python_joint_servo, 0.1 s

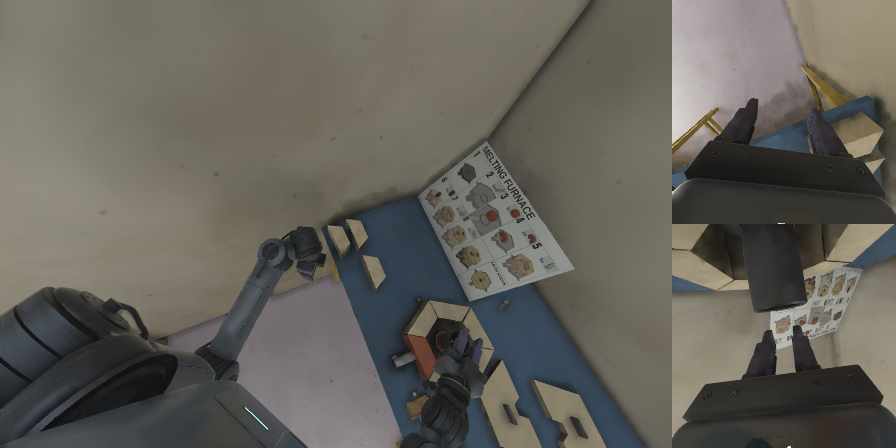R joints -38 -4 -2 120 4 -13 -4, 407 -240 172, 94 -6 -35, 7 100 0, 26. L joints -12 -8 11 109 -46 -98 -37, 343 223 71, 0 0 -100, 94 34 0, 70. Torso joints 587. Base. Camera 209 35 877, 34 24 -91, 58 -81 0
right.servo_j([-0.655, -0.075, -0.032, 2.097, 0.072, -0.222, -0.076])
right.gripper.move(0.026)
left.servo_j([-0.208, -0.140, 0.191, 1.896, -0.801, -1.703, -0.646])
left.gripper.move(0.070)
torso.move(0.587)
base.move(0.000, 0.000, 0.000)

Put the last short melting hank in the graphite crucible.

right.servo_j([-0.547, -0.151, -0.031, 2.160, 0.198, -0.597, -0.186])
right.gripper.move(0.055)
